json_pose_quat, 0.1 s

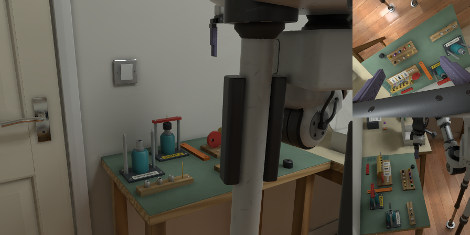R 480 44 382, 0 0 -100, 0 100 0, 110. Base. Camera -325 350 420, 95 -17 -25, -18 -98 -1
{"arm": {"position": [0.480, 0.044, 0.382], "rotation": [0.000, 0.000, 1.000, 0.000], "gripper": 0.110}, "base": [0.000, 0.000, 0.000]}

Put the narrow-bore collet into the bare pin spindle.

{"arm": {"position": [0.480, 0.045, 0.379], "rotation": [0.000, -0.002, 1.000, 0.000]}}
